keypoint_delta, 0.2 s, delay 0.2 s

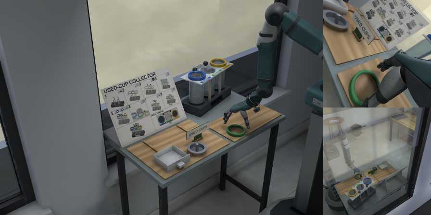R 350 1020 1593, 0 100 0, -89 0 45, 96, tips 15 -12 123, 21 106 124, 4 107 125. Base. Camera 1077, -1 50 87, 100 3 0

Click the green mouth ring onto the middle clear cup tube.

R500524500499501500499501501t499500500i500500500m500501500 B500500500
